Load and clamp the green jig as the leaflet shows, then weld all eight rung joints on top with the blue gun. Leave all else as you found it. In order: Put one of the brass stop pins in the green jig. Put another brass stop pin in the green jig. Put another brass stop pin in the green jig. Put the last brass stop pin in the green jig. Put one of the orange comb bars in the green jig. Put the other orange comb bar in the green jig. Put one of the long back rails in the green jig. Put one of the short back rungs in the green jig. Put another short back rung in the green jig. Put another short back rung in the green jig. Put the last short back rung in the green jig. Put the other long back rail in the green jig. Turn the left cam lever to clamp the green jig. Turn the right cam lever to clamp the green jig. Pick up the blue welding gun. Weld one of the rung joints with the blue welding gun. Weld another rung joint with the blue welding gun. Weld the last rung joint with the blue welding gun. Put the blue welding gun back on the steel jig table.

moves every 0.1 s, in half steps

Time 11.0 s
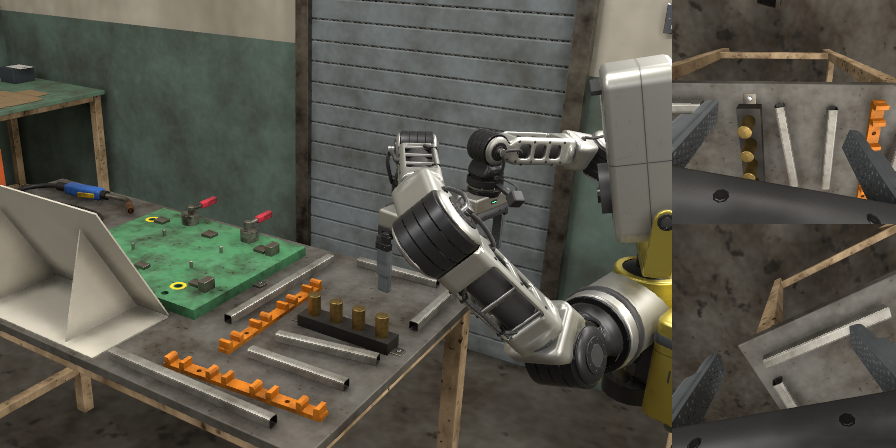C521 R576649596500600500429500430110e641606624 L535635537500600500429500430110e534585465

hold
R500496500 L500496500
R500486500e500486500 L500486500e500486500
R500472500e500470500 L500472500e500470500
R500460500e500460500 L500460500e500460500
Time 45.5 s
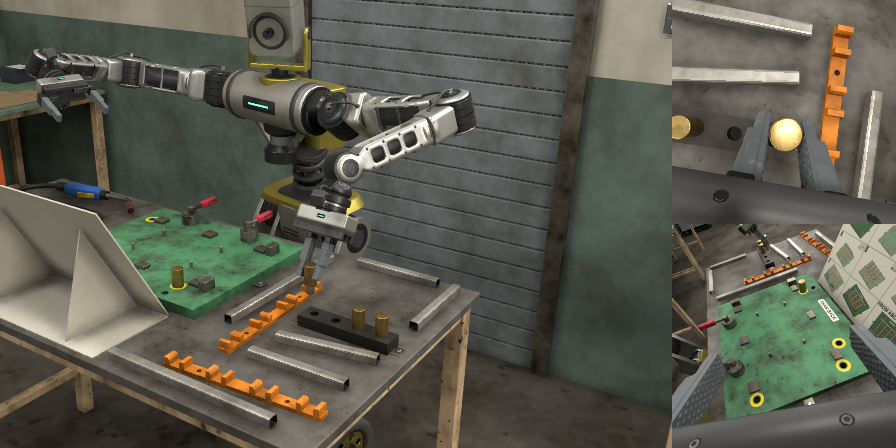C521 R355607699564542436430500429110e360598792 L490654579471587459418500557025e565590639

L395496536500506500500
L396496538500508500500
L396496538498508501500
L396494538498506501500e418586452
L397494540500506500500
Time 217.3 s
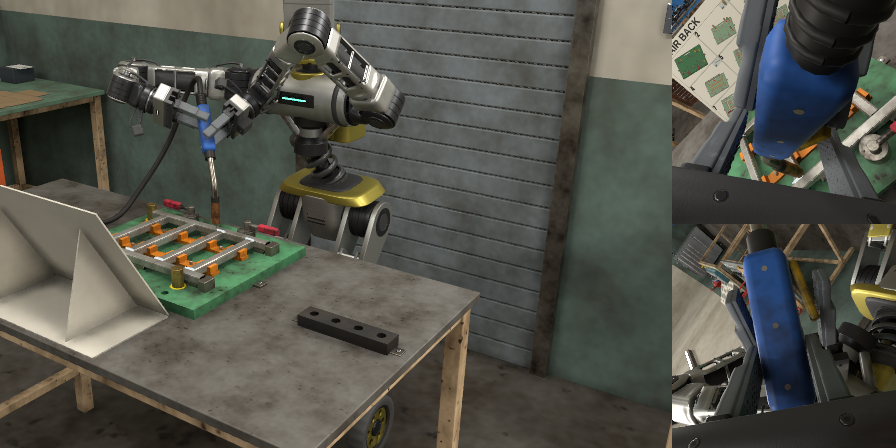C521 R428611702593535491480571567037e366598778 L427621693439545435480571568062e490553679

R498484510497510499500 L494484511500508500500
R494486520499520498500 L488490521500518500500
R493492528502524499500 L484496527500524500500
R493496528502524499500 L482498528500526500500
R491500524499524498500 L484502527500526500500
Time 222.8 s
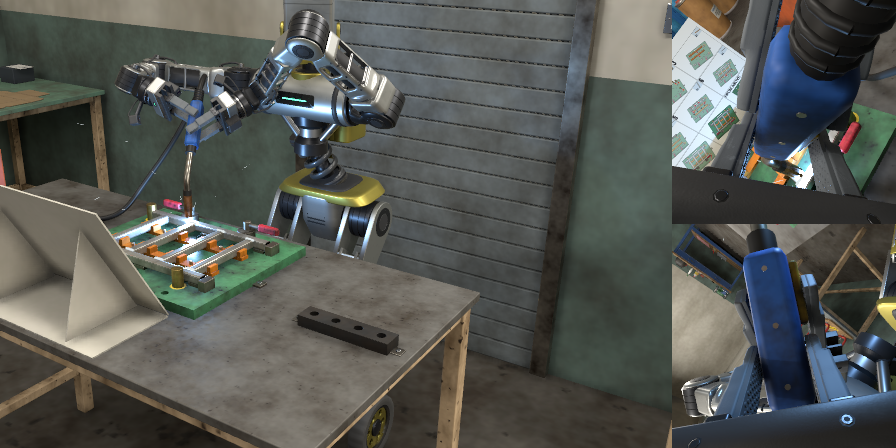C521 R420612715584535459504571570037e375601809 L416621707421545459504571571044e489556677

R499496503 L499500503500500500518
R499496503 L498500501
R498494501498500501500 L498496501
R498488501 L498488501
R497482504500504500500 L496484506500504500500
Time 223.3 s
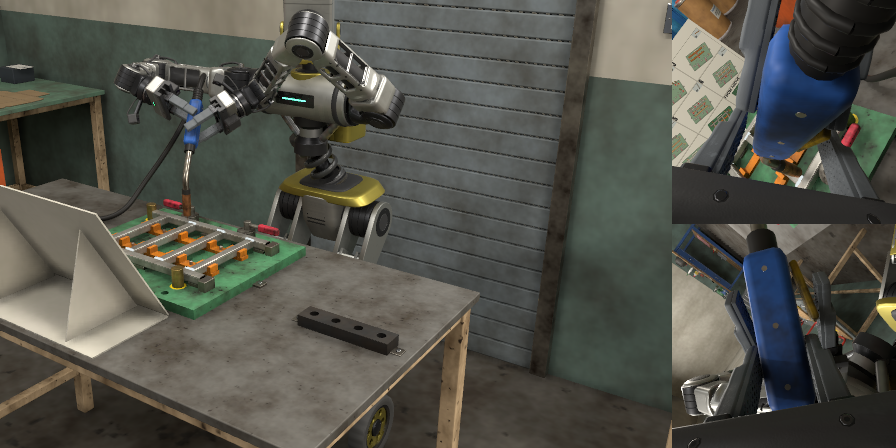C521 R419611715584535459504572570037e375601809 L415620707421545459504570571062e489555678

R491484513499514498500 L487486515500512500500
R484490523499522498500 L477492526500520500500e505498496
R481496529499526498500 L471498533500526500500e502502495
R480500527500526500500e546518556 L472502531500528500500
R483502519500522500500e538518539 L478506524500522500500
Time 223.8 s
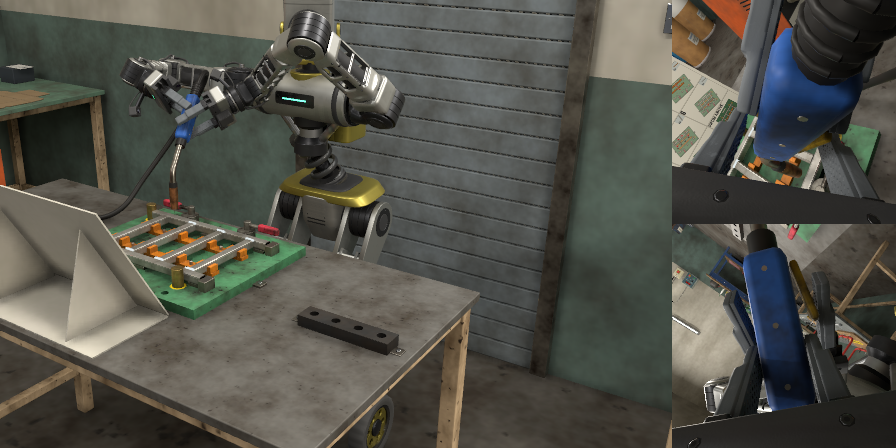C521 R415609721575535444517572568037e384604822 L409619714414545475517571569062e490556676

R488502512499514498500 L484506514500514500500
R494500507499506498500 L493502508500508500500
hold
hold
hold
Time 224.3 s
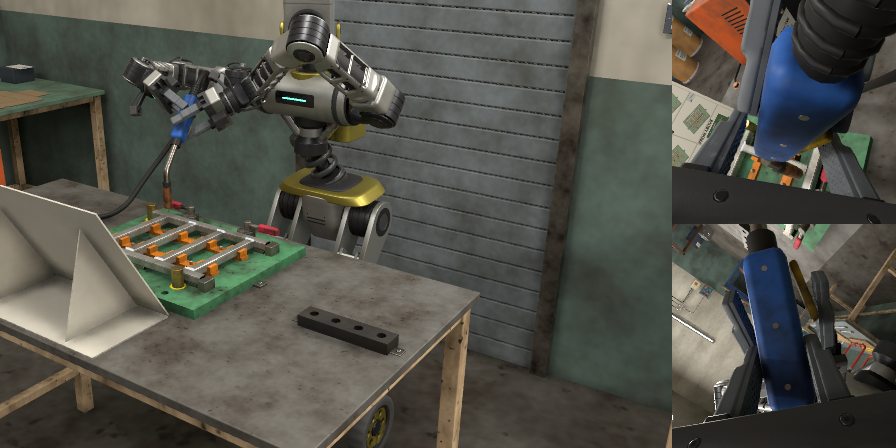C521 R413610722571535439522572566037e388605825 L407619716413545481522571567062e489557675

R500502500 L503504501
R500506500 L503510501500498500479
R500506500 L503510501
R501504502 L502506499
R498500501 L500504500
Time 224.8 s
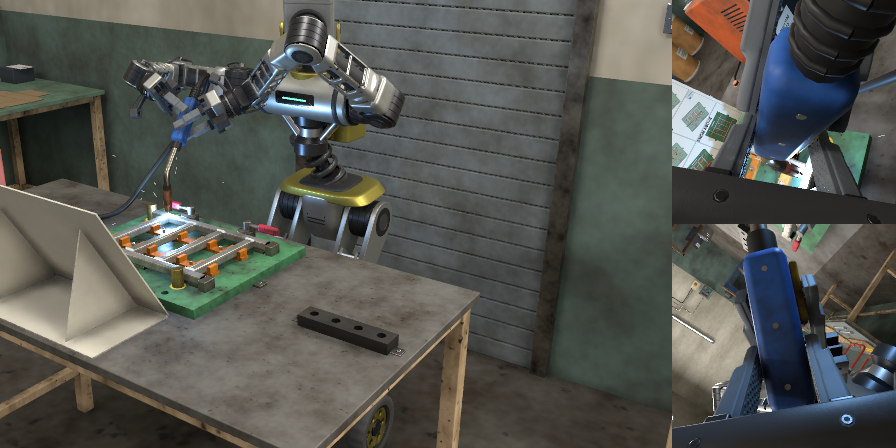C521 R413612722571535439522571567037e388605826 L407621716413545480521571567044e488558675

L498502501
R496496502
L499500503
R497496504
L499500503
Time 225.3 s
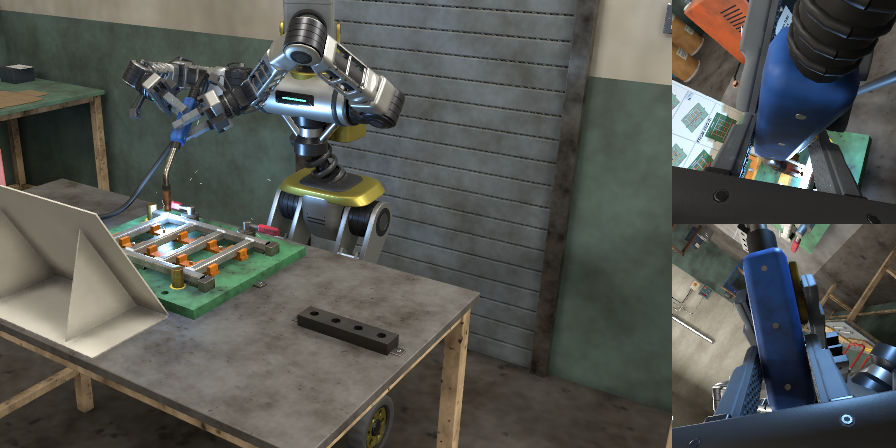C521 R413612723571535439522571567037e388605826 L406621716413545480522571567044e487558676

L498500501
R496496502 L498500501
hold
R497496504 L499500503
hold
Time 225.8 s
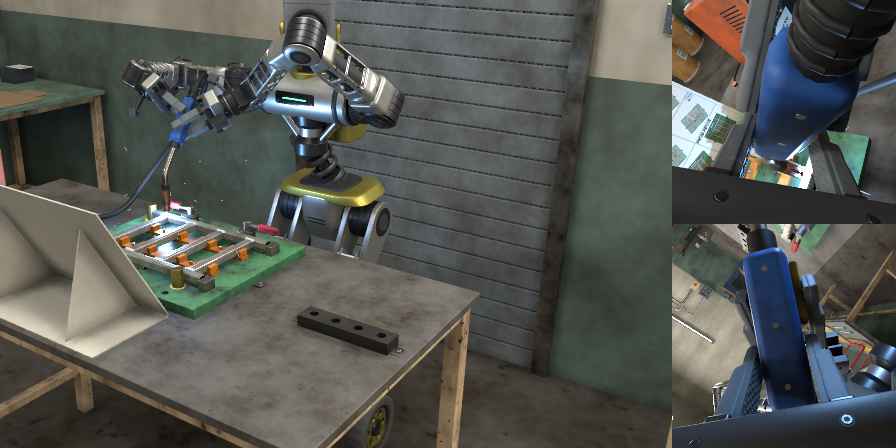C521 R412612723571535439522571567037e388605826 L406621717413545480522571567044e487558676

R496496502 L498500501
L498500501
R497498504
L499500503
R497496504
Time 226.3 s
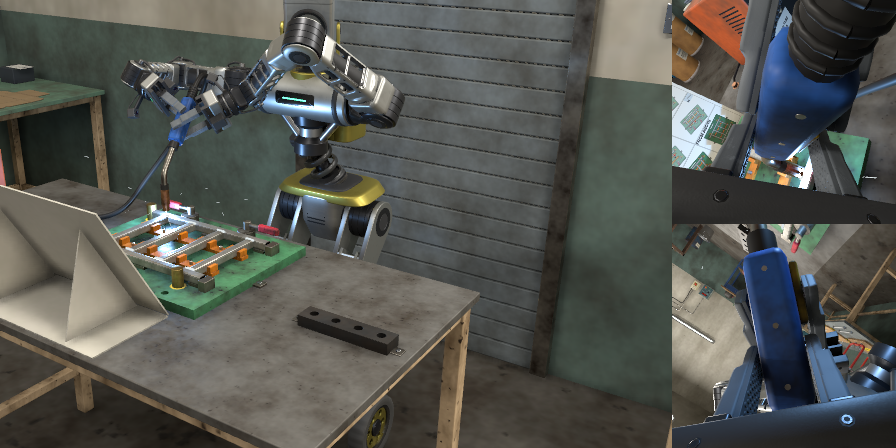C521 R411612724571535439522571567037e388605826 L405621717413545480522571567044e487558676

L498500501
R496496502 L498500501
hold
L498500501
R497498504
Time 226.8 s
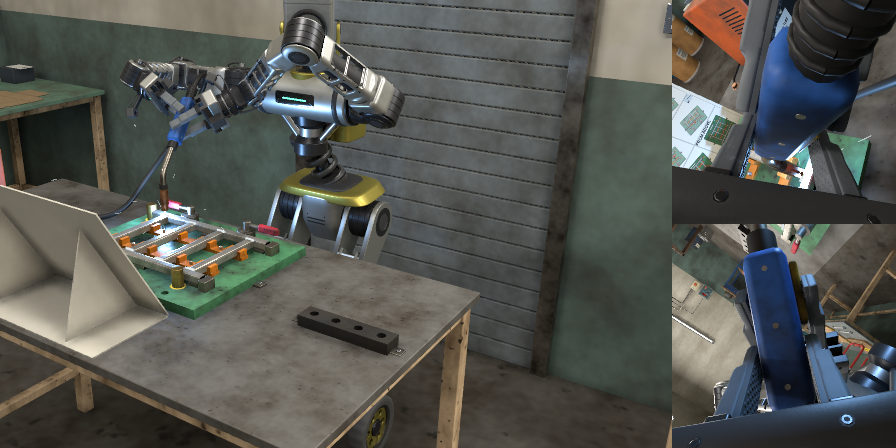C521 R411612724571535439522571567037e388605826 L405621717413545480522571567044e486559677

L499500503
R497496504 L499500503
L498500501
R496496502 L498500501
hold
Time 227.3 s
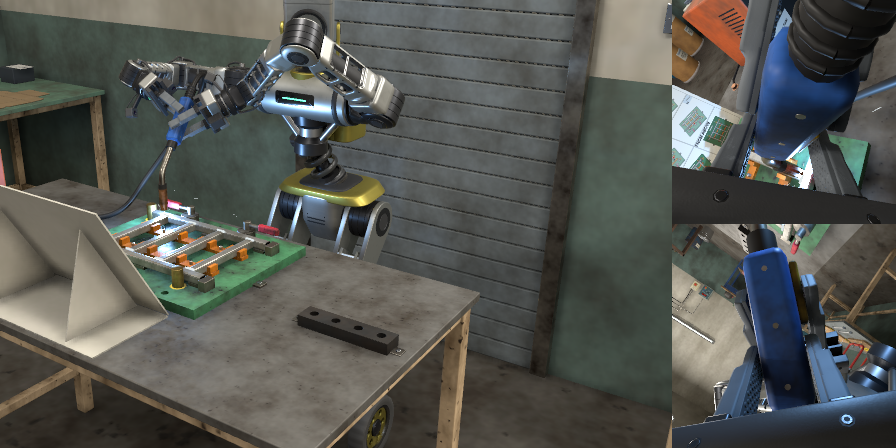C521 R410612724571535439522571567037e389605827 L404621718413545480522571567044e486559677

R499496503 L499500503
R497496504
L499500503
L498500501
R496496502 L498500501
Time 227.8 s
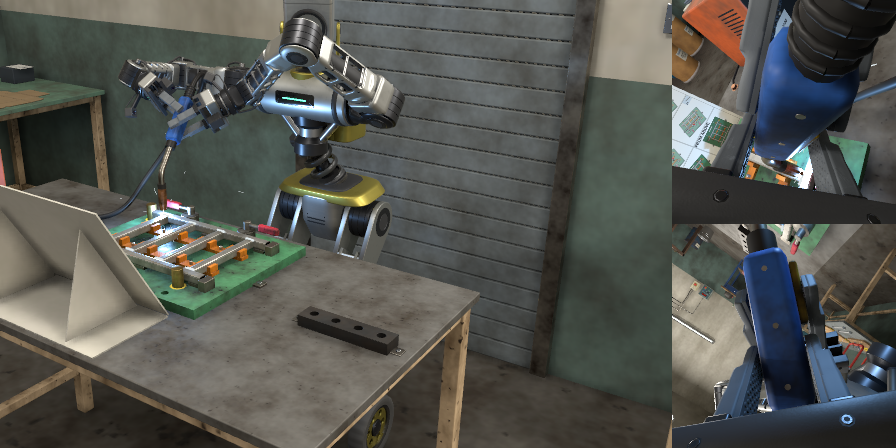C521 R410612725571535439522571567037e389605827 L403621718413545480522571567044e485559678

hold
R497498504 L499500503
hold
R496496502498502501500 L498500501
R496496502 L498500501
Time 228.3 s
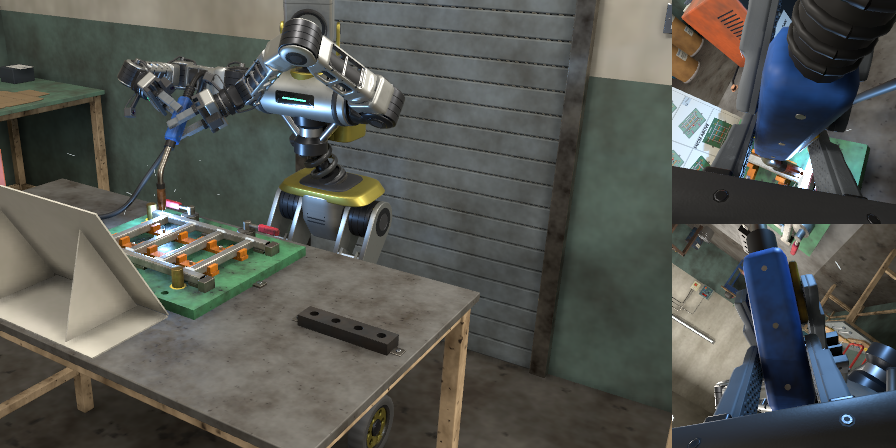C521 R409612725571535439522571567037e389605827 L403621719413545480522571567044e485559678

L498500501
R497496504 L499500503500500500518
hold
R499496503 L498498501
R500490500 L498492501
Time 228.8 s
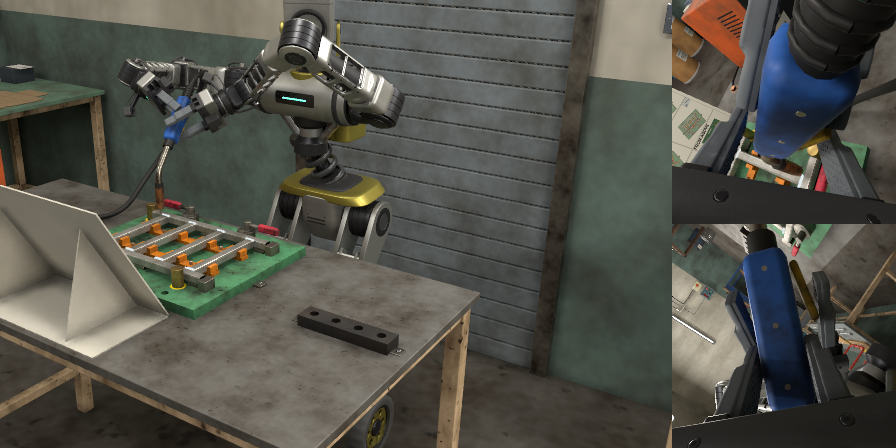C521 R408612726571535439522572566037e390606828 L402621719413545480522571567062e484559678

R500482500 L501484502
R501476502 L500478500e512486503
R503474501 L500478500e512484503
R502482499 L501484502
R500492500
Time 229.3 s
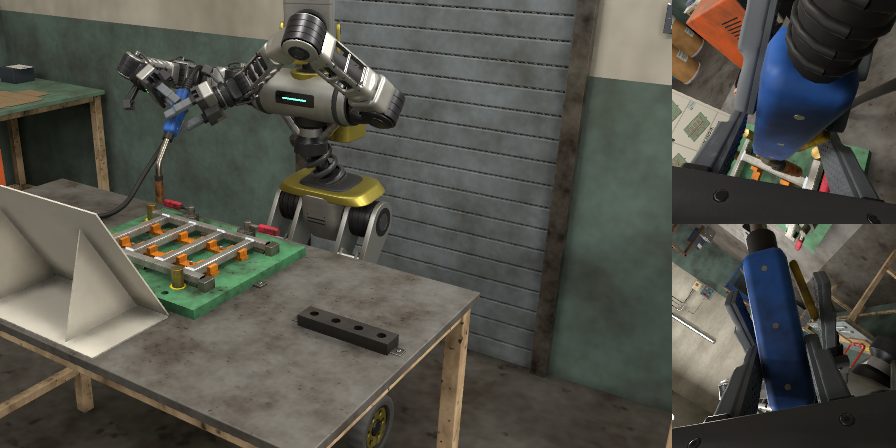C521 R408607726571535439522572566037e389605827 L402617719413545480522571567062e487556679

L502500499
hold
hold
hold
R500498500
R499498498
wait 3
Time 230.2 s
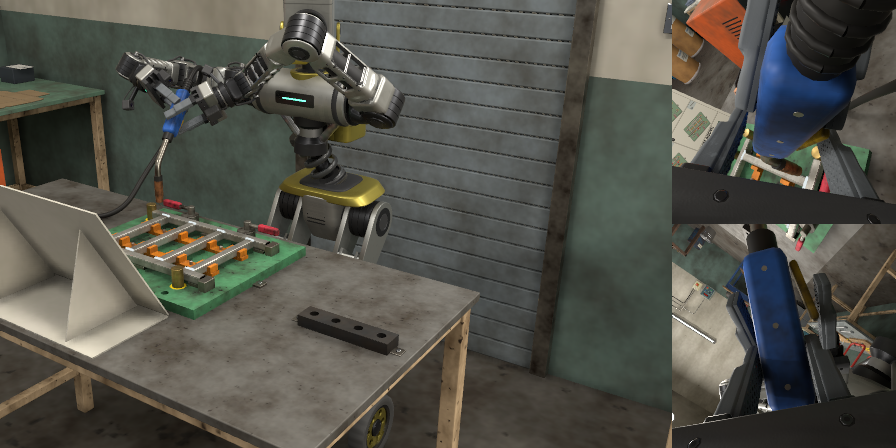C521 R408607725571535439522572566037e389605826 L402617719413545480522571567062e487557679

R501492502 L519500493
R501486502 L537500485
R498484501498498501500 L547498469
R493488503496496502500 L549498453e549492459
R481500511491488509500 L534500446e547496460
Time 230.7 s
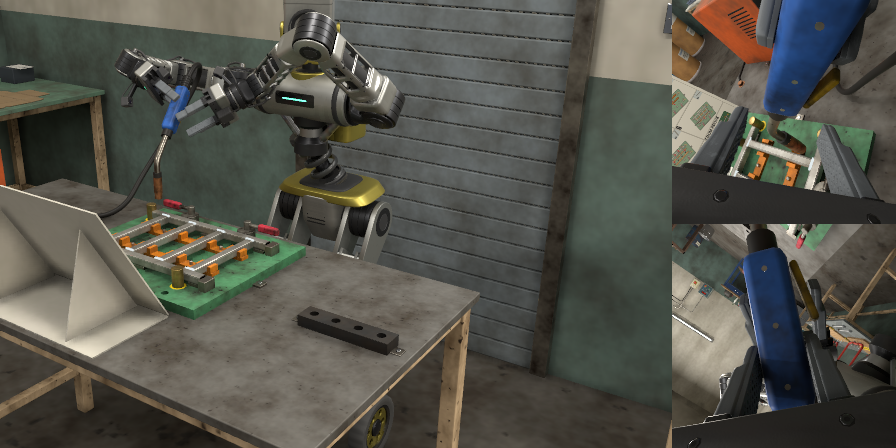C521 R407605726572535440520572566037e388605826 L412616712413545480522571567062e494555672

R469512519483480515500 L516500450e539502466
R461520521480478518500 L504502461e526504475
R459522521480476518500 L501502473e516502483
R461522521481476520500 L502500486
R460522523481476520500
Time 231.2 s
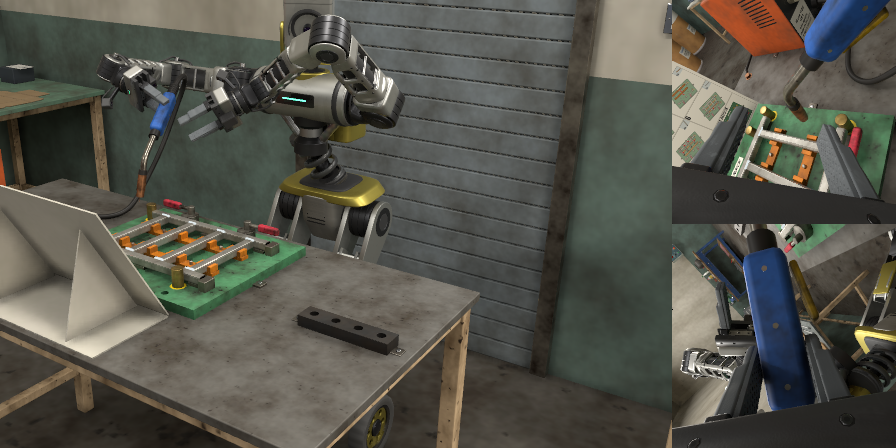C521 R397611731577538449494584553037e385605823 L414617703413545480522571567062e501556665

R460522523481476520500
R459522521480476518500
R459522521480476518500
R459522521481474520500
R459522521479474521500
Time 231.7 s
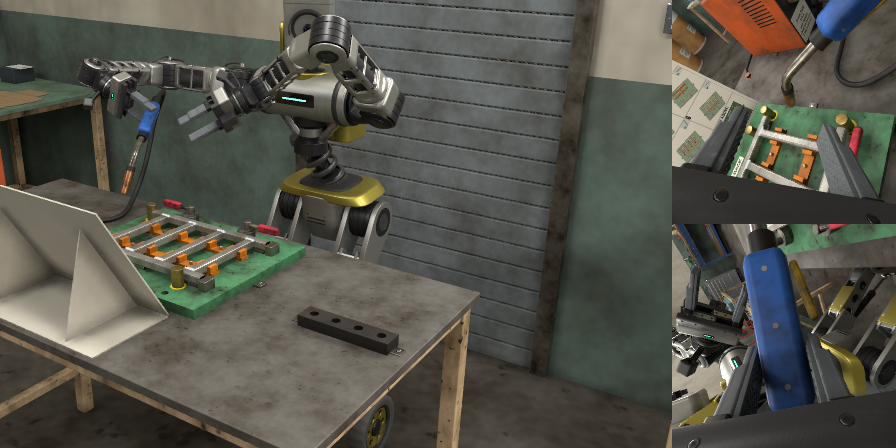C521 R386617738581544461467589532037e381604818 L414617703413545480522571567062e501556665

R459524521479476521500
R459524521481476520500
R459526521480476518500
R458526520480476518500
R457528520479476521500
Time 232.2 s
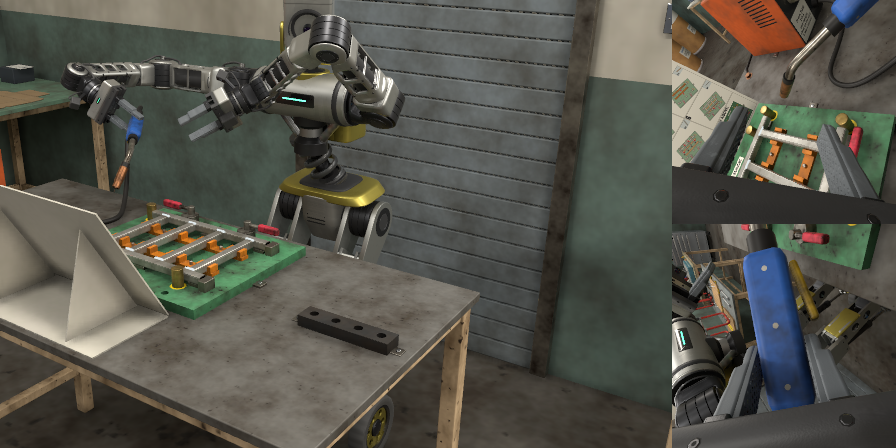C521 R374625744580553471446584505037e378603814 L414617703413545480522571567062e501556666

R457528520479476521500
R457530520480476518500
R458530520480476518500
R458532520479476521500
R457532520479476521500
